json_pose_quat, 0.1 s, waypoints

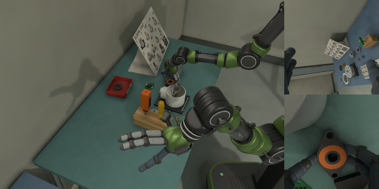R 534 -444 838, -3 3 -100, -77 64 4, 47, tips 0 -32 144, 12 32 146, -12 32 146. L 717 390 1312, 92 25 -32, -31 -8 -95, 126, tips 0 75 145, 12 -74 147, -12 -74 147. Base. Camera 696 751 1888, 1 -72 -70, -100 -1 0
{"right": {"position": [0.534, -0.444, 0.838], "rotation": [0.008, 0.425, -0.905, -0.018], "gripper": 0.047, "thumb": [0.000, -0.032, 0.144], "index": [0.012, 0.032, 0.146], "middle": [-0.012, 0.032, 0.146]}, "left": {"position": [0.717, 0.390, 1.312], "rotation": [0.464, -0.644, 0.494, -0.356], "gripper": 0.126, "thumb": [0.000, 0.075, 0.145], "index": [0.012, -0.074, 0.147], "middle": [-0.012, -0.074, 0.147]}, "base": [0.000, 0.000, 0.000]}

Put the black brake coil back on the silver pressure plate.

{"right": {"position": [0.534, -0.444, 0.844], "rotation": [0.005, 0.429, -0.903, -0.014], "gripper": 0.032, "thumb": [0.000, 0.005, 0.127], "index": [0.012, 0.000, 0.136], "middle": [-0.012, -0.001, 0.135]}, "left": {"position": [0.717, 0.391, 1.312], "rotation": [0.462, -0.643, 0.496, -0.356]}, "base": [0.001, 0.000, 0.000]}
